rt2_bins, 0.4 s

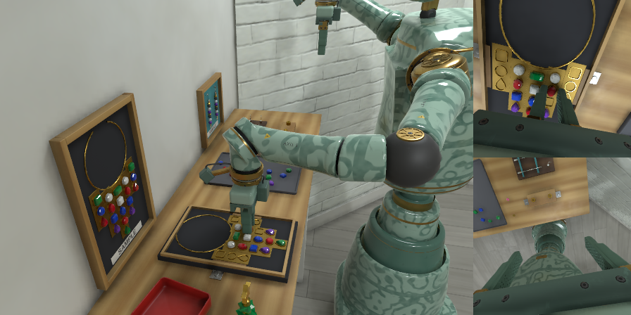R 334 -100 300, 0 0 -100, 0 -100 0, 110. L 448 470 33, -1 0 -100, -1 -100 0, 18. Base. Camera 301 1080 558, 23 -84 -49, -97 -25 -4

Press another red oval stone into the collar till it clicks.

0 128 128 128 128 128 128 0 128 128 133 128 128 128 213 128 128 128
